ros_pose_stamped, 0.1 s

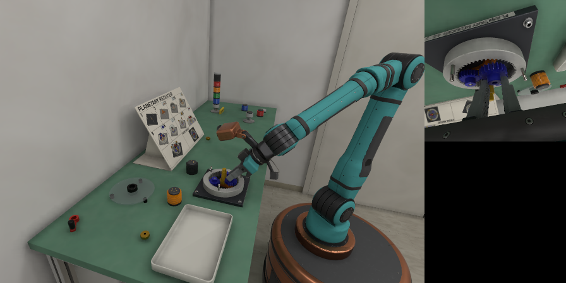R 465 282 72, 65 4 -76, -6 100 0, 20. Camera 281 969 537, 32 -85 -42, -93 -37 4
pose: {position: {x: 0.4651, y: 0.2823, z: 0.0724}, orientation: {x: -0.028, y: 0.937, z: 0.011, w: 0.349}}
gripper: {position: 0.0202}

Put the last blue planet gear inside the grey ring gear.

pose: {position: {x: 0.4655, y: 0.2816, z: 0.0603}, orientation: {x: -0.028, y: 0.937, z: 0.011, w: 0.349}}
gripper: {position: 0.0002}
